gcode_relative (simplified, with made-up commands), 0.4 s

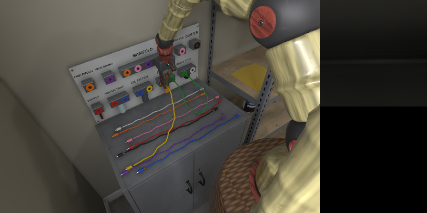R 769 37 149, 15 2 -99, 17 -99 0, 13. Base. Camera -45 309 781, 71 -19 -68, -36 -93 -11

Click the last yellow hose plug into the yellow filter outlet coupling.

G91 G1 X-1.0 Y0.8 Z3.2 A0.0 B0.0 C0.0 S23.3
